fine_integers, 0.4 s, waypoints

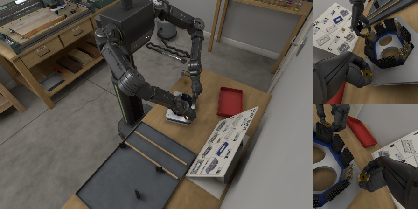R 545 -108 904, 0 0 -100, 78 63 0, 16, tips 12 24 104, 19 54 105, 5 51 104, -8 34 51, -18 33 46. L 479 72 904, -1 2 -100, -72 70 2, 16, tips 10 -23 104, 20 -50 105, 4 -54 105, -8 -34 51, -17 -33 46. Base. Camera 823 -736 1873, -41 48 -78, 80 59 -5
54508,-10814,90413,-13594,-28311,30,1641,1245,2357,10390,1945,5400,10490,459,5115,10434,-829,3359,5082,-1794,3330,4595,47900,7173,90427,12198,-28940,-410,1643,989,-2292,10401,1959,-5033,10468,443,-5357,10547,-794,-3381,5135,-1744,-3291,4614,0,0,0

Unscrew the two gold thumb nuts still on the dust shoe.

54532,-10703,90627,-2728,-31279,-52,168,1381,3807,9941,1875,4749,10308,523,4456,10178,-824,3410,4822,-1735,3437,4418,48134,7293,90547,22052,-22606,-93,175,1445,-3978,9930,1857,-4342,10273,444,-4254,10146,-793,-3379,4917,-1745,-3341,4396,-16,-12,-2
